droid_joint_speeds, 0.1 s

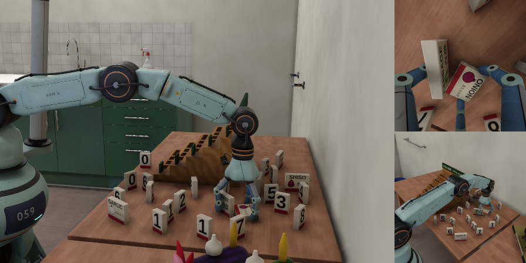R joints -20 65 42 -3 67 -4, 627 242 843, -1 0 -100, 90 43 -1, 95, tips 0 -62 147, 40 24 146, -49 29 146. Torso joints 274. Base. Camera 975 -801 1333, -41 88 -24, 91 42 0

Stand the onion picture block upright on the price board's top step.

[0.02, -0.16, 0.01, 0.01, 0.11, 0.06, 0.44, 0.000, 0.000, 0.000, 0.000, 0.000, 0.000, 0.000, 0.000, 0.000, 0.000, 0.000, 0.000, 0.00]
